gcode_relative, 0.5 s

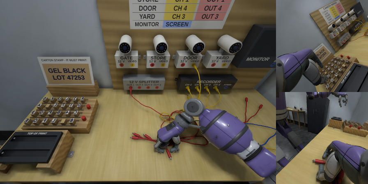R 364 -122 -4, -42 -3 -91, -6 100 0, 12, tips 18 28 106, 17 66 108, 6 43 74, -10 40 66. L 381 460 222, 35 -14 -93, -86 35 -38, 17, tips 15 -24 124, 16 -69 125, 6 -43 74, -10 -40 66. Base. Head 0 43. Camera 177 0 516, 74 0 -68, 0 -100 0

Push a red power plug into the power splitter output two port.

T1 G91 G1 X0.0 Y0.0 Z0.0 A0.0 B0.0 C0.0 S2.6
T1 M100 (thumb) -0.6 1.1 -0.1
T1 M100 (index) 0.0 -4.3 0.1
T2 G91 G1 X0.0 Y0.0 Z0.0 A0.0 B0.0 C0.0 S17.1
